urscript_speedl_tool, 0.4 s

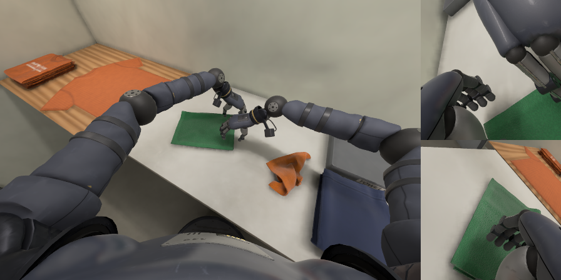R 97 505 375, -11 99 1, -98 -11 15, 56, tips 15 11 124, 21 82 125, 4 83 125, -12 83 121, -28 85 109. L 111 505 513, -5 99 13, -99 -6 11, 56, tips 15 -11 124, 21 -83 125, 4 -82 125, -12 -83 122, -27 -85 110. Base. Head 6 54. Camera 563, 0 81 58, 100 0 0

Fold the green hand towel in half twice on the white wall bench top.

speedl(in_tool([0.002, -0.007, 0.078, -0.01, 0.01, -0.02]), a=5) # right
rq_move(107) # right
set_thumb([0.000, 0.000, 0.000]) # right
set_index([0.000, 0.000, 0.000]) # right
set_middle([0.000, 0.000, 0.000]) # right
set_ring([0.000, 0.000, 0.000]) # right
set_little([0.000, 0.000, 0.000]) # right
speedl(in_tool([0.013, -0.010, 0.076, 0.00, 0.00, 0.02]), a=5) # left
rq_move(106) # left
set_thumb([0.000, 0.000, 0.000]) # left
set_index([0.000, 0.000, 0.000]) # left
set_middle([0.000, 0.000, 0.000]) # left
set_ring([0.000, 0.000, 0.000]) # left
set_little([0.000, 0.000, 0.000]) # left
set_base([0.000, 0.000, 0.000])
set_head([0.00, 0.00])
